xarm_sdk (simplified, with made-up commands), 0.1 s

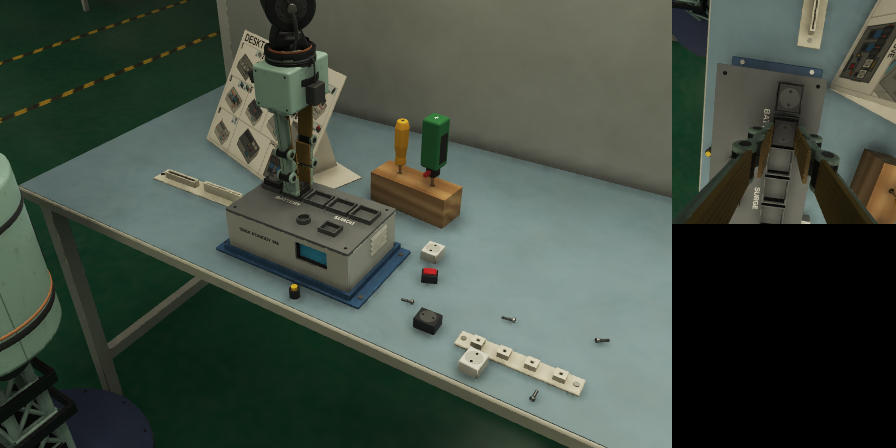R 481 -429 141, 0 0 -100, 100 1 0, 32. Base. Camera -357 -1098 759, 68 47 -56, 56 -83 -2
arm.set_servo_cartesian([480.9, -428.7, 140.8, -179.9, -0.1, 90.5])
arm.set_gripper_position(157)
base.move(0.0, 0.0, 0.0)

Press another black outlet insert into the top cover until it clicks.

arm.set_servo_cartesian([480.9, -428.7, 139.8, -180.0, 0.0, 90.5])
arm.set_gripper_position(0)
base.move(-0.1, 0.0, 0.0)
